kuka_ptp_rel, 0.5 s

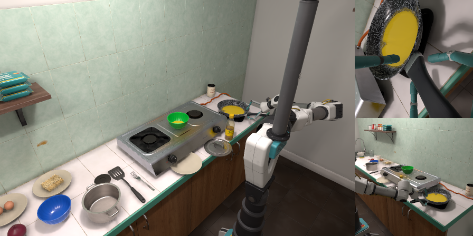R joints 102 117 -123 89 -55 26 -52, 413 -711 64, 74 -5 -67, -67 4 -74, 60, tips 0 -36 184, 31 18 183, -31 18 183. Torso joints 375. Base. Camera -238 836 1040, 57 -62 -54, -75 -67 -1

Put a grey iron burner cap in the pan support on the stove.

PTP_REL {A1 -11.13, A2 3.55, A3 19.46, A4 3.92, A5 -7.05, A6 11.85, A7 11.39}
GRIP(82.9)
SET_thumb({thumb_x 0.0, thumb_y -13.9, thumb_z 15.6})
SET_index({index_x 11.7, index_y 6.8, index_z 15.9})
SET_middle({middle_x -12.2, middle_y 7.3, middle_z 15.9})
